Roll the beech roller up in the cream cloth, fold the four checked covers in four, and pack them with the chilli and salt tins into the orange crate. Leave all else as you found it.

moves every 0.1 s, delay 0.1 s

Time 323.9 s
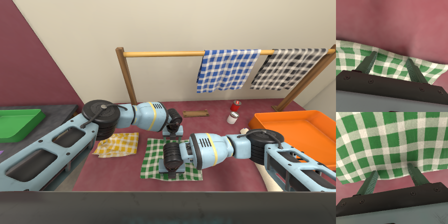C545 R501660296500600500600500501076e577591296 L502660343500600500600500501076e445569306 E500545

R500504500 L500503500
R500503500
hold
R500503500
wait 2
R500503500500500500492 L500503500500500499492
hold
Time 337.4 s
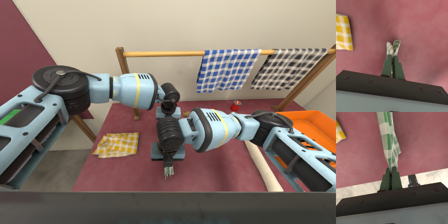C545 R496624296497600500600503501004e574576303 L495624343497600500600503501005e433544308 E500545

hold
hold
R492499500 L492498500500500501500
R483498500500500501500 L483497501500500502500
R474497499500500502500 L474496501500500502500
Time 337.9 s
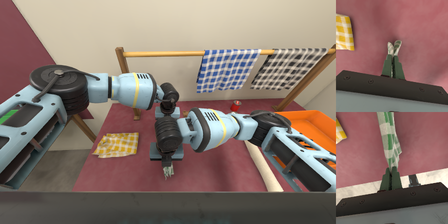C545 R494624296496600500600504501004e573576303 L493624343496600500600504501005e432544308 E500545

R470497499500500503500e476498503 L469496500500500503500
R468497499500500503500 L468496499500500503500
R469497500500500503500 L469497500500500503500
R470498500500500504500 L470498500500500503500e481492496
R470499499500500504500 L470499500500500503500e483492496
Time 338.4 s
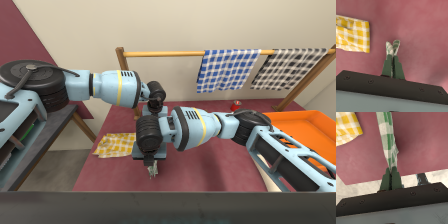C545 R478623296492600500600508501004e560576304 L477622343491600500600509501005e421541307 E500545

R469500499500500504500 L470500500500500504500
R468501499500500504500 L468501500499500504500
R468502499500500504500 L468501500500500504500
R469502500501500504500 L469502500500500504500
R473502500501500504500 L473503501500500503500
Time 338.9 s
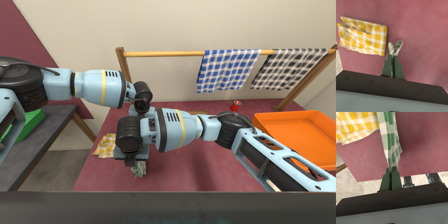C545 R459623295485599500599515501004e544577302 L459622342484599500599516501005e409538304 E500545

R478503499500500504500 L478503501500500503500
R486504500500500505500 L486504500500500504500
R494505500500500505500 L494505500500500505500
R504508499500500506500 L504509500500500506500
R510512500500500507500e522509501 L510512500500500506500
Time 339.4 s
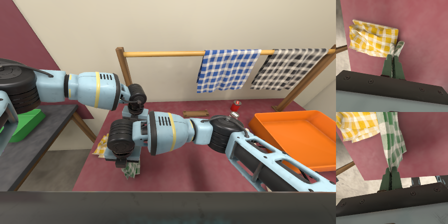C545 R453625295477597500597523501004e541579301 L452625342477597500597523501005e407538303 E500545

R513513499499500507500 L513513500500500507500
R513512500499500506500 L513513501500500507500
R514512500499499506500 L514513500501500506500
R514511500500499506500 L515511500501500505500
R515511499500500506500 L515511500500500505500
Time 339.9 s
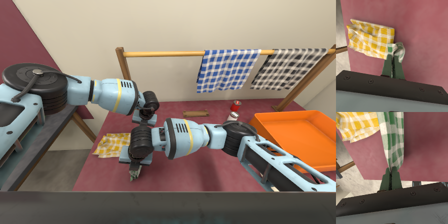C545 R460633296465594500594535501004e556586300 L460632342465594500594535501005e422544307 E500545

R515512499500500505500 L515512500500500505500
R515512500499500505500 L515513500500500505500
R515512500499500504500 L516513500500500504500
R516514500500500503500 L516514500
R516515500500500502500 L516514500501501502500
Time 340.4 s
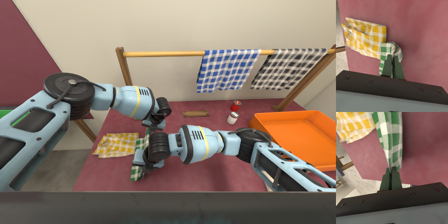C545 R468639295458591499591542501004e567591297 L468638342458591499591542501005e433549309 E500545

R516515500500500502500 L516515500501501502500
R516515500 L517516500500500502500
R515515500500500502500 L516515500
R515515500e517503494 L515515500500500501500
R514514500 L514514500
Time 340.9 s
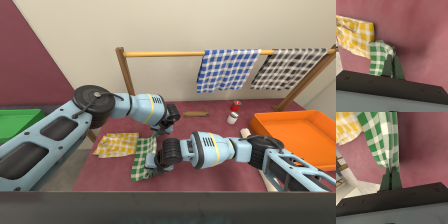C545 R478648295455589500589545501004e579595293 L477647343455589500589545501005e446559307 E500545

R513513500 L514513500e514518495
R513513500 L513513500e513518495
R512512500 L512513500e514516494
R512512500 L513513500e514517494
R511511501 L512511501e512518493
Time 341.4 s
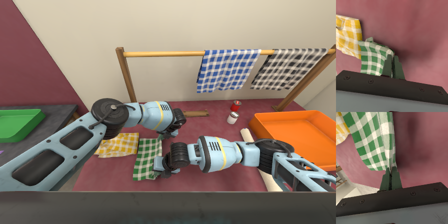C545 R484654296455589500589545501004e584596290 L483654343455589500589545501005e452567305 E500545

R509510500 L509510500
R506506500 L505505501
R503504500 L503503500
hold
R500500500
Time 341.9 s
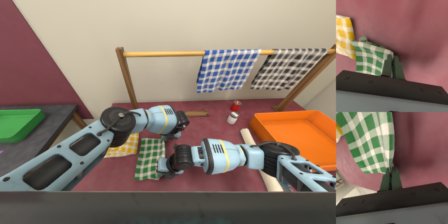C545 R487658296455589500589545501004e588597288 L487657343455589500589545501005e457572302 E500545

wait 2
R501500500500500501520 L501500500500500500519
R502499500500500500500 L502500500
R505499500500500499500 L504500500500500499500
R506499500500500497500 L507499500500500497500
R509500500500500496500 L509499500500500495500
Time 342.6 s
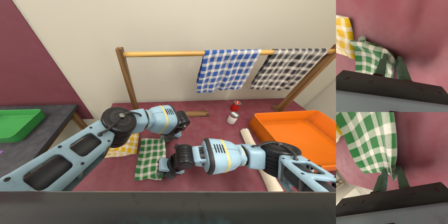C545 R489658296456590500590544501024e588597288 L488657343456590500590544501024e458573302 E500545

R510499500500500494500 L511498500500500494500
R512498500500500493500 L512498500500500493500
R513496501500500492500 L513497500500500492500
R514493501500500491500 L513493500500500491500
R512489500500500489500 L512488500500500490500
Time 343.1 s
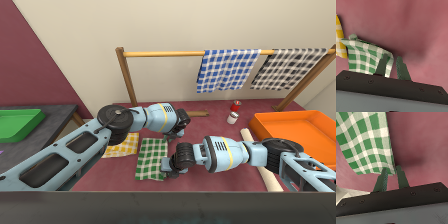C545 R495657296467595500595533501024e589594289 L494656343467595500595533501024e456571303 E500545

R507482500501500488500 L507481501500500489500
R504477500501499488503 L502477500500499488503
R506481501501497491500e491484513 L496481501501496491500
R509489501501494495504e500486508 L491488500501493495504
R515492501502490496500 L487489500502490496500
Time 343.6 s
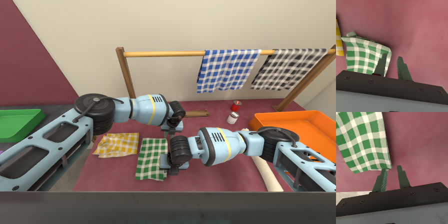C545 R499647296485599501599515504031e584587296 L496646343485599501599515505031e444564307 E500545

R518489502503487496504 L483486501503488496504
R518488503504486495500 L480485502503486495500
R518487504504486495505 L481485502503486495505
R518486505503486495500 L482484503503486495500
R518485505503486495504 L483485503503486495504
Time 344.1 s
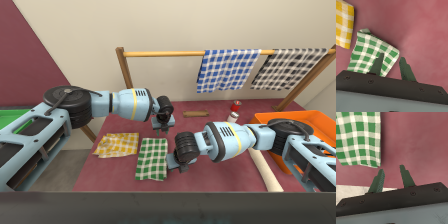C545 R509641297493600504596506529040e589580298 L487639343493600504596505528040e428558308 E500545

R517485506504486495500 L484484504503486495500
R516484507504486495500 L484483503504486496500
R515484508505487495500 L484482504505486496500
R515483509506487495503 L485482504505487495500
R515483511507487495500 L485482505506488496500
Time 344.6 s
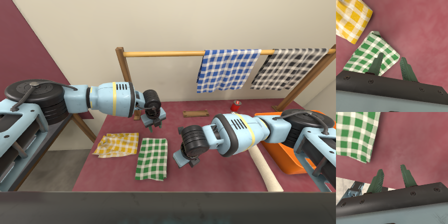C545 R517632301500599511585494552047e593571299 L478629345500599511585494552044e414552306 E500545

R515482514507488496500 L485481506508488496503
R515481517508488496500e511479498 L486480507508487496500
R514480520508487496500e511478498 L487479507507487496500
R513480522508487496500e512480496 L487479508507488496500
R513480523508488496500e512482495 L486480508508488497500
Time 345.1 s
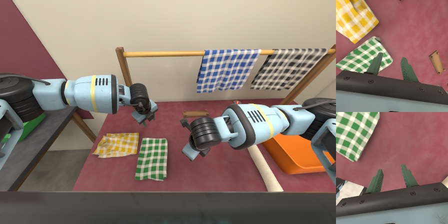C545 R525621310504597525569479569047e599560298 L470619349504597525570479569047e403546302 E500545

R512478526508488496500 L486478509508487497500
R512478528508488496503 L487479508507487496503
R511477530508488497500 L488478509508488496500
R511476531508487497500 L488476510508488496500e490487493
R511476532508487496500 L488476510508488496500
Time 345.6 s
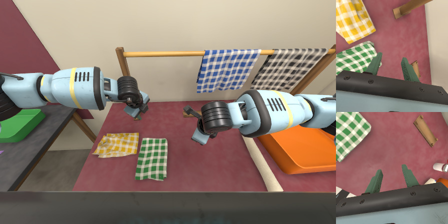C545 R532609324503592540550464579050e606551295 L463607353503591540550464579050e395541298 E500545

R510476532508488496500 L489477510507488497500
R507481526506491497500 L492482508506490498500
R505487518504494498500 L495487506504493498500
R503493510503497499500 L497493503
L499497501501499500500
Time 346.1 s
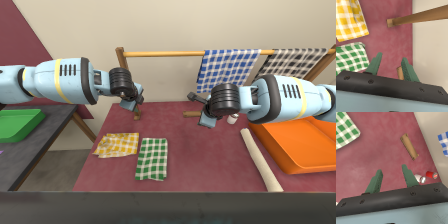C545 R536599338500587550534453582050e610545291 L458597357500587550534453582050e391536296 E500545

L500500500
hold
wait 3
B500497500
B500493500
B500488500
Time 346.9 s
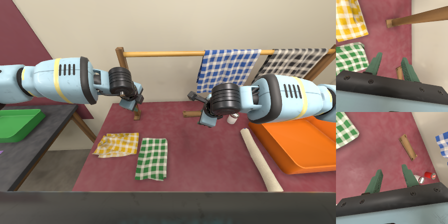C545 R536599338500586550534452581050e611545291 L458597357500586550534453581050e392536296 E500545

B500485500
B500481500
B500478500
B500475501
B500472501
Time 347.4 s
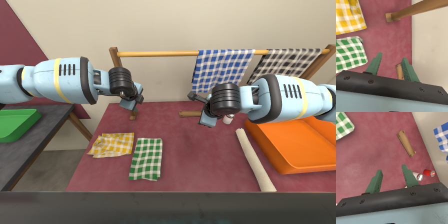C545 R536599338500586550534453581050e611545291 L458597357500586550534453581050e392536296 E500545

B500469500
B500467500
B500465500
B500464500
B500463500
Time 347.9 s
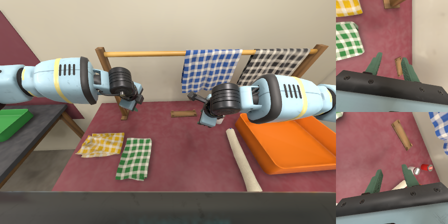C545 R536599338500586550534453581050e612545291 L458597357500586550534453581050e393536296 E500545

B500462501
B500461501
B500461500
B500462500
B500463500
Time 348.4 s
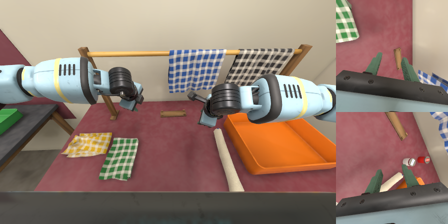C545 R536599338500586550534453581050e612545291 L458597357499586550534453581050e393536296 E500545

B500464501
B500465501
B500467500
B500470500
B500472500
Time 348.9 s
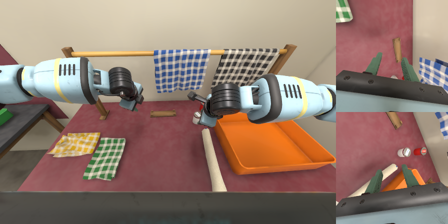C545 R536599338500586550534453581050e610545291 L458597357499586550534453581050e391536296 E500545

B500475500
B500478500
B500482501
B500485501
B500489500
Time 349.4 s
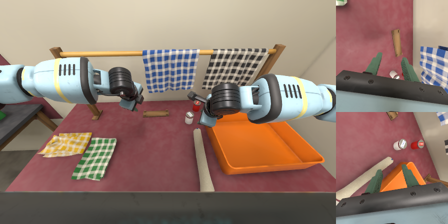C545 R536599338500586550534453581050e610545291 L458597357499586550534453581050e391536296 E500545

B500493500
B500496500
hold
hold
hold
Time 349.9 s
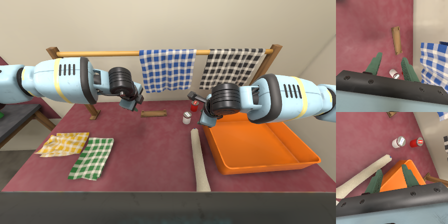C545 R536599338500586550534453581050e610545291 L458597357499586550534453581050e391536296 E500545

B506500500
B519500500
B533500500
B538500500
B531499500
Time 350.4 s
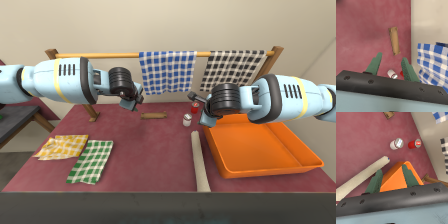C544 R536599338500586551534452581050e610545294 L458596358499586551534452581050e391536298 E500545

B516499500
hold
hold
hold
hold
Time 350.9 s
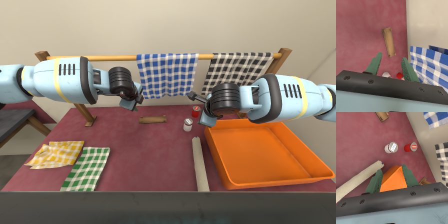C544 R536599338500586551534452581050e610545292 L458596358499586551534452581050e391536297 E500545

hold
hold
hold
hold
hold
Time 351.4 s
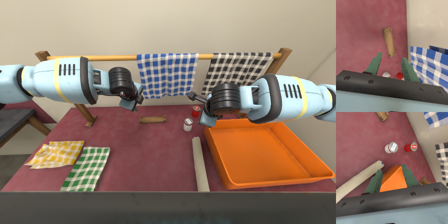C545 R536599338500586550534452581050e610545291 L458597357499586550534453581050e391536296 E500545

R499489505500499499500 L501495501502499499500
R498476508500497498500 L502489501505498498500
R497463512500496498500 L502482502508498498500
R496457515500496497500 L502480502509497497500
R496454518501495497500 L503478503510496496500
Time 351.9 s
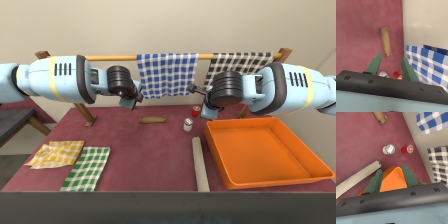C545 R535590341500587550530452583050e609541291 L459592358500583556531447579050e390535295 E500545

R496457519501495497500e490477502 L503478504510496497500
R497460519500495497500e489478502 L503477504511497497500
R496461519500495497500 L503477504511497497500
R496465520500495497500 L502478504510496496500
R496468521501495496500 L503478505510496496500
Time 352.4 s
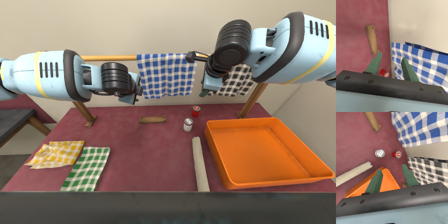C545 R533567351500587550519451585050e603530293 L460580360501570571522430568050e389532293 E500545

R497471521501495496500 L503477505510497497500
R497474521500495497500 L503477505510497497500e502493499
R497477522500496498500 L503477506511497496500e501494499
R497479523500497498500 L503478507512498496500e501497500
R497481523500498498500 L503479510512498496500e501499501
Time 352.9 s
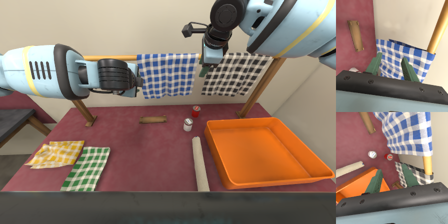C545 R532552362500587550508450586050e595523296 L462568362500555583513417555050e389529293 E500545

R496481524500498499500 L503477512512498496500
R497482525500498499500 L503476514512499496500
R497485525499498499500 L503478515512499497500
R497487526499498498500 L503478517513498496500
R497489526500498498500e472493504 L503478517512498496500
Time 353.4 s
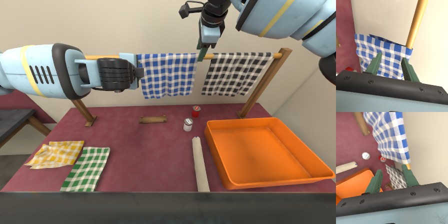C545 R530541376500588548503452588050e580519300 L464554370500533594505406533050e391529294 E500545

R498492521500498499500 L502483514509499497500
R499495514 L502488510507499498500
R500500507
L501498501
R500499500
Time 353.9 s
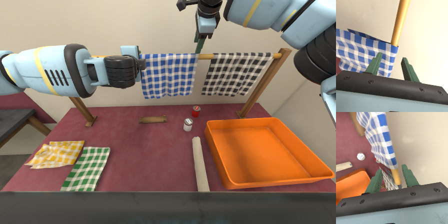C545 R529539384500588547500453588050e572518301 L465548375499521598500402521050e393530295 E500545

hold
R500501500500500500497 L499501501500500500497
R500506503 L498502506
R501511506 L498503511
R501516508 L498503516
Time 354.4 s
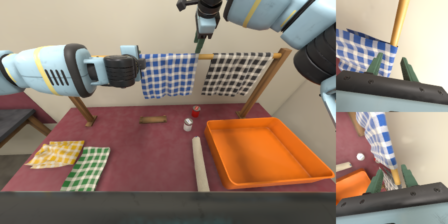C545 R529540384500588547500453588047e572519301 L464548376499521598500402521047e393531295 E500545

R502518509 L497503519
R501518509 L498504519
R500515508500500500496 L499504517500500500496
R500513507 L500503514e505500503
R500511506 L500502512500500500495e505499502
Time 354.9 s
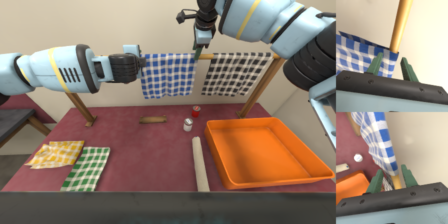C545 R529548389500588547500453588042e571523303 L463550385499521598500402521047e395533297 E500545

R500508504 L500501509e503500502
R500504502 L500500505
R500504501 L500503502
hold
hold
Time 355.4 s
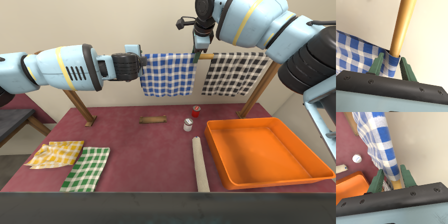C545 R530552390500588547500453588043e571525303 L463550389499521598500402521042e397533298 E500545

hold
hold
hold
R500500500500500500497 L500500500500500500497
hold
